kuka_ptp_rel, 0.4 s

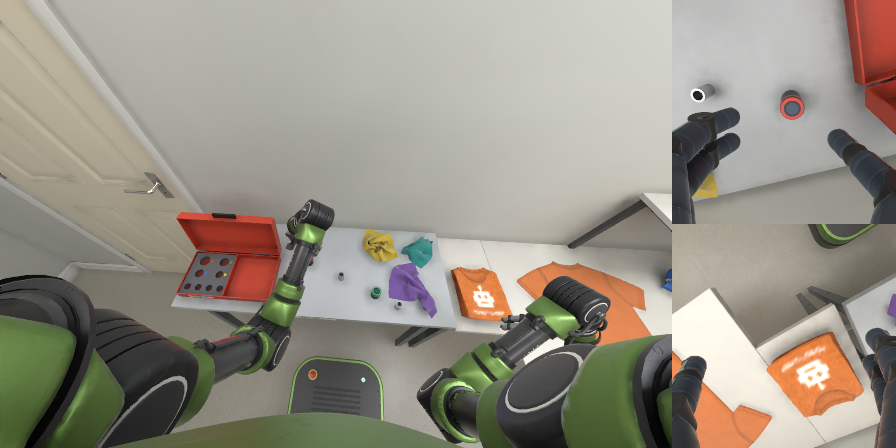R joints 50 -2 126 -36 -102 -130, 266 -540 203, 0 0 -100, 42 91 0, 126, tips 0 -75 146, 12 74 147, -12 74 147. L joints -18 11 107 -42 -108 -111, 514 155 183, 0 0 -100, 37 93 0, 72, tips 0 45 146, 12 -44 147, -12 -44 147. Torso joints 700. Base. Camera 106 5 896, 59 5 -81, 8 -100 0

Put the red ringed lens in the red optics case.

R: PTP_REL {A1 0.00, A2 0.34, A3 0.44, A4 -0.10, A5 -0.63, A6 -0.47}
L: PTP_REL {A1 0.00, A2 0.25, A3 0.50, A4 -0.18, A5 -0.54, A6 -0.54}
L: GRIP(72.7)
SET_torso({t1 -8.2})
